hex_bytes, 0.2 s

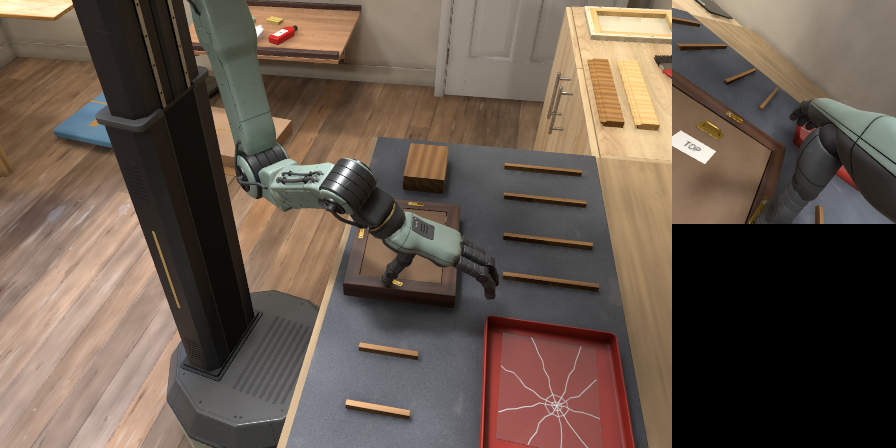R 151 768 692, 13 99 -3, 97 -14 -19, 115, tips 18 -33 136, 27 144 137, 5 144 137, -16 145 133. Base. Camera 831, -3 67 74, 100 4 0

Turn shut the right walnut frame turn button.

894830803800800800000800800800800800800800800800800800800800800800
